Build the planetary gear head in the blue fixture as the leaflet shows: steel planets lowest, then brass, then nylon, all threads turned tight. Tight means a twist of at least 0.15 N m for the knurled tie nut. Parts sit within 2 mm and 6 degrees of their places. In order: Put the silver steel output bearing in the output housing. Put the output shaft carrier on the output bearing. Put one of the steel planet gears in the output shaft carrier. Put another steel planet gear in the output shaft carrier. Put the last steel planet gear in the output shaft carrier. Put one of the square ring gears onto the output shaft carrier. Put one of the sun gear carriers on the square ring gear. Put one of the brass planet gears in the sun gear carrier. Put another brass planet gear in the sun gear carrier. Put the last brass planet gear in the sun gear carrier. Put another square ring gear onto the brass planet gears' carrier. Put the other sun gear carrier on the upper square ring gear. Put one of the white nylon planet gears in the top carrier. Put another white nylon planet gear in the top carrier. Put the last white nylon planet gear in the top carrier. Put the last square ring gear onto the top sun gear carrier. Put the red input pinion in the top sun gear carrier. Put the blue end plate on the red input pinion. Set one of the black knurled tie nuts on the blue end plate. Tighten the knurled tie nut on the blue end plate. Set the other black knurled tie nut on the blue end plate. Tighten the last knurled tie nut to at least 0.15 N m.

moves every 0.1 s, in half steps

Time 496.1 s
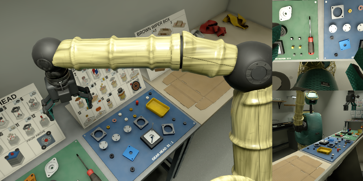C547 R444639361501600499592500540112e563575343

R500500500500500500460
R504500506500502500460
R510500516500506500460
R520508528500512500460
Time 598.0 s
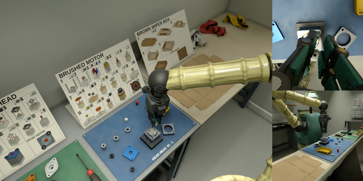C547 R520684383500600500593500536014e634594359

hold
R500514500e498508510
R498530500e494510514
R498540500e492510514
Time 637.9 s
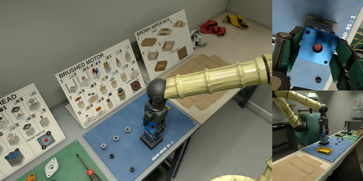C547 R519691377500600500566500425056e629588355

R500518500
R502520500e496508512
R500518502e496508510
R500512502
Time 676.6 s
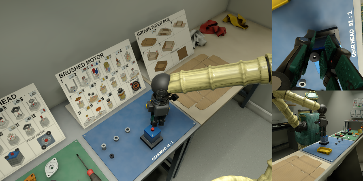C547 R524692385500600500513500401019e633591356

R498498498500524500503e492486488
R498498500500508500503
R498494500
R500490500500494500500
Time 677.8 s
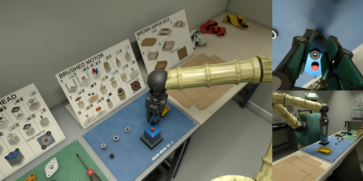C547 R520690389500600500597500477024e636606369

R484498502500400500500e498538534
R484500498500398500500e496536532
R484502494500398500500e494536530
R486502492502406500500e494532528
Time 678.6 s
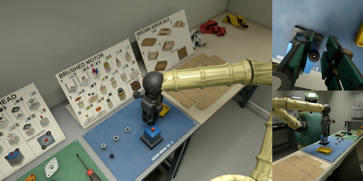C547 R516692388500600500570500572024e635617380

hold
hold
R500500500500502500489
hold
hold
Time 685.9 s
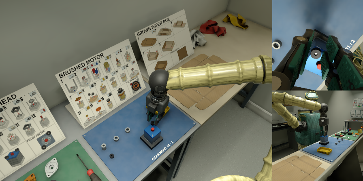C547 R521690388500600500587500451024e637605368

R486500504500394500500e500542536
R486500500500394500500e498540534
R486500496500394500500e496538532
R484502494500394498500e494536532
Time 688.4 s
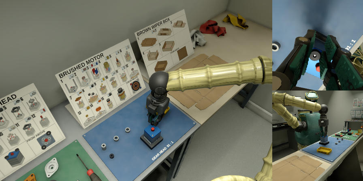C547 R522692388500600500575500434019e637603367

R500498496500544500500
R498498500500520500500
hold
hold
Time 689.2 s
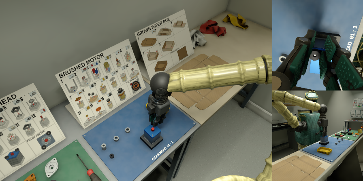C547 R523692387500600500552500415019e635598363

R498498500500506500500e502502500
hold
hold
hold
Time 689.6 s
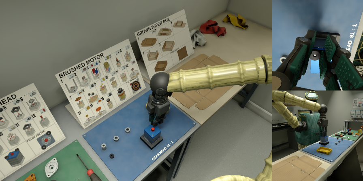C547 R523692386500600500550500413018e635598363

R498498500500500500510
R498498500500500500505
hold
hold
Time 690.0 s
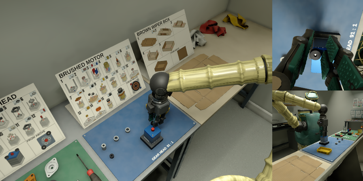C547 R523692387500600500550500413023e635598363

hold
hold
R500494500
R500482500
R494472496500488500509
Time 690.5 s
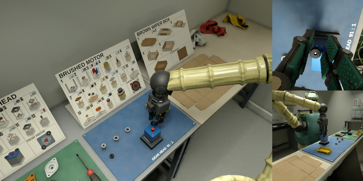C547 R523689387500600500551500414023e636598362

R486472490500468500500e502506506
R478478482500442500500e498516520
R472482478500420500500e490520528
R466482474500408500500e484522532
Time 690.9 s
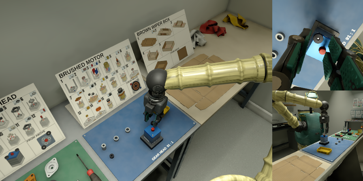C547 R518684383500600500585500447032e635600365

R464486472500406500500e480526534
R466490472502406500500e478526534
R466494474500406500500e476526534
R466498474500406498500e472526536
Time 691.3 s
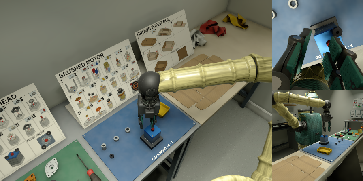C547 R510682377500600500599500514032e630605372

R464502474500404498500e470526536
R466504474500406500500e470528536
R466506472500404500500e468530536
R466512474500404500500e464530536
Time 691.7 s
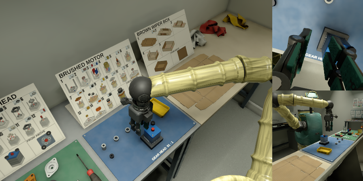C547 R503683371500600501566499575032e623611380

R464516474500404500500e462530534
R464520474500406500500e460532534
R466522474500406500500e458536536
R464528474500404500500e456538536
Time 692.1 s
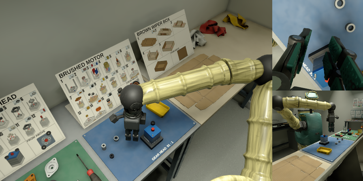C547 R496688366500600500501500600032e615618387

R464532474500404500500e454540534
R466534474500406500500e454542532
R466536474500406500500e450544532
R464536474500406500500e450544530
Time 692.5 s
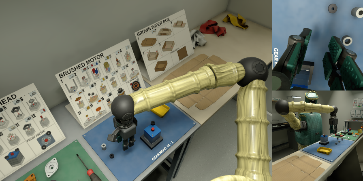C547 R488695360500600500436500577032e604627395

R464538474500404500500e448546528
R464536474500404500500e448546526
R466532474500406500500e448544524
R466530476502410500500e450540520
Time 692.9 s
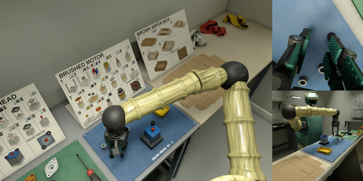C547 R480702355500600500401500517032e593636400

R470526478502418500500e454538516
R476518482500434500500e466532512
R482510486500450500500e474522508
R488506490500468500500
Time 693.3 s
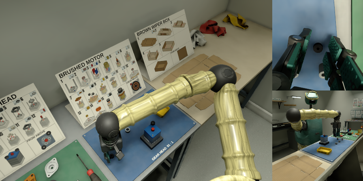C547 R476706351500600500404500472032e585643403

hold
hold
hold
R500514498
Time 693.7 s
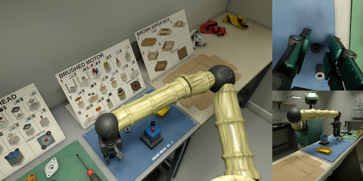C547 R475706351500600500405500469032e584643403

R498526498
R500528498
R500522498
R500516498
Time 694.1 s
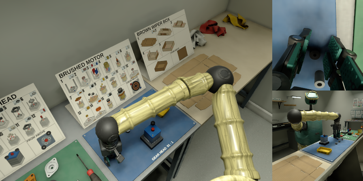C547 R475712351500600500405500469032e583645404

R500510500
hold
R500502500
R498500500500500500481
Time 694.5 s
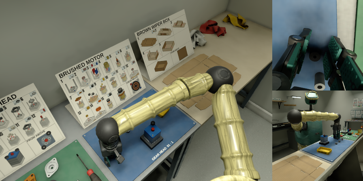C547 R475713351500600500405500469032e583646404

hold
hold
hold
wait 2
R500488500e500502500
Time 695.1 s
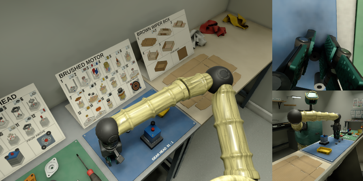C547 R475713351500600500405500469019e583646404

R504476500500498500500
R518466506500486500500
R538458512500474500500
R558450520500460500500e568500498
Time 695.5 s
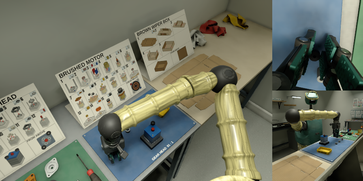C547 R479706352500600500408500460019e588644403

R572444527500450500500e584510497
R578444529500444498500e588512495
R578442529500444498500e588510491
R578440527500444498500e584508487
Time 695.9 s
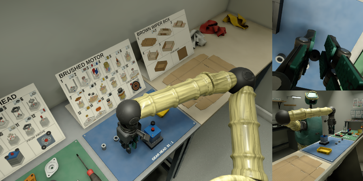C547 R495694358499600500431499428019e607646402

R578442527500444498500e582510485
R578446527502442498500e580512483
R576452527502444498500e574518483
R572458525500448498500e568520484
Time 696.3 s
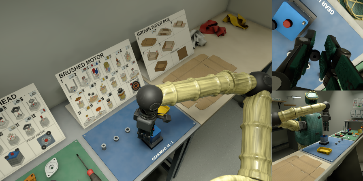C547 R512683364499600500466500406019e625649399

R562468524500456498500e558516484
R548478518500466498500e542512486
R532486512500476498500e528512492
R516494506500486498500
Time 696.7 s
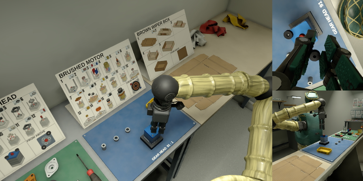C547 R522677368499600500492500400019e635653396

hold
hold
hold
hold
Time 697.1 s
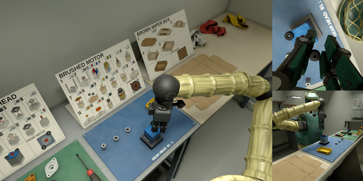C547 R523677369500600500494500400019e635653396

R498508502
R498520504
R498532502
R500538500
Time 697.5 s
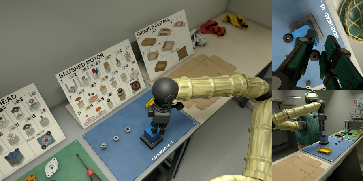C547 R523682369500600500494500400019e636655396

R500534498
R498528500e502518504
R498522500e500516504
R500518500e502512502
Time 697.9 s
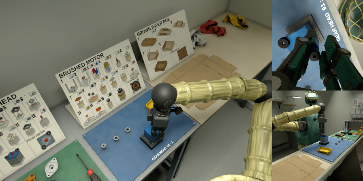C547 R523688369500600500494500400019e636658397

R500514500
R500510500
R498510500
R500510500
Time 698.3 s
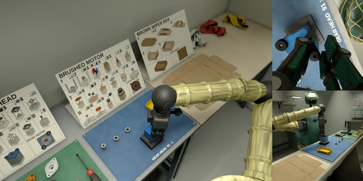C547 R523691369500600500494500400019e637659397

R500506500
hold
hold
hold
R498500494500540500500
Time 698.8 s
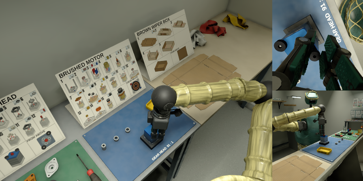C547 R523691369500600500494500400019e637660397

R496500488500578500500e500476494
R494500486500596500500e498474494
R492500488500600500500e496470494
R490500490500602500500e496464492
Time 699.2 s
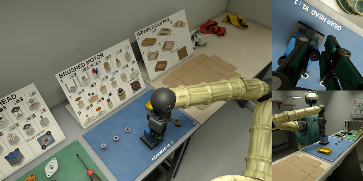C547 R522691366500600500435500424019e637654396

R488498492498602500500e494466492
R486500494498602502500e494464490
R486500496500604502500e492464490
R484500500500606500500e492466492
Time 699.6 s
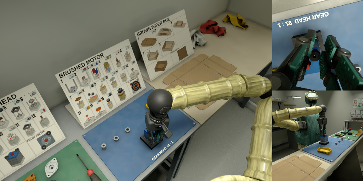C547 R519691365500600500401500489019e635646394

R484500504500608500500e490466492
R486500506500608500500e492464490
R486500508500606500500e494464488
R490498510500606502500e496468486
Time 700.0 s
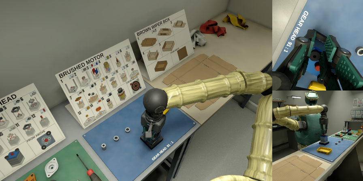C547 R516691366500600500422500563019e633639392

R492498512500606502500e500468484
R494500514500604500500e500466484
R496500516500606500500e500466484
R498500512500582500500e502474486
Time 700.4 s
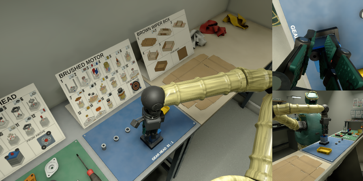C547 R514691369500600499489501599019e633632389

R500500508502552500510e502482490
R500498504502524500503
R500498502500508500505
R500496500
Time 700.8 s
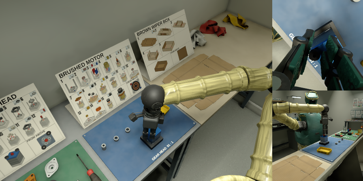C547 R514691370500600500514500599024e633630388

R500490498500498500500
R498490492502466500500
R500494486502424500500e494522512
R502500484500398498500e494536520
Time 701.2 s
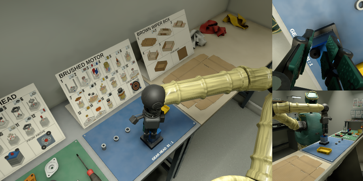C547 R514689368500600501487499599024e633631388

R506502486500390498500e498538520
R508500486500388500500e502536516
R510500488500392500500e504536514
R512500492500392498500e506536514
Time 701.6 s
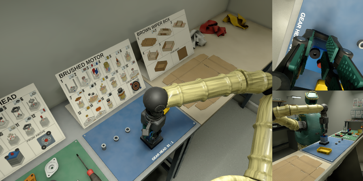C547 R516689366500600500419500559024e633639392

R516500494502392498500e508536512
R516500494502394500500e510538510
R516500498500394500500e510536508
R514500504500398498500e508534508
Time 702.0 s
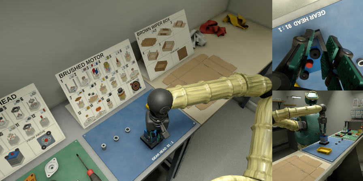C547 R519689365499600500401499484024e635647394

R514502508500398498500e508534508
R512502508500398498500e506538510
R510504508500416500500
R504510506500444500500
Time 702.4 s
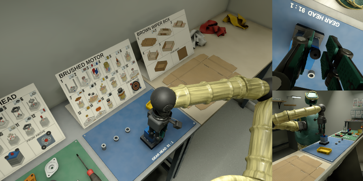C547 R522690367500600500436500423024e637654396

R502508502500470500500
R500502500
hold
hold
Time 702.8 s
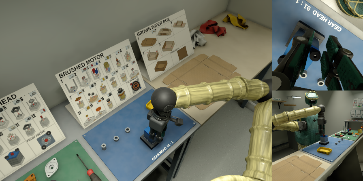C547 R522691367499600500446500416024e637655396

R498500500500500498489
hold
hold
hold
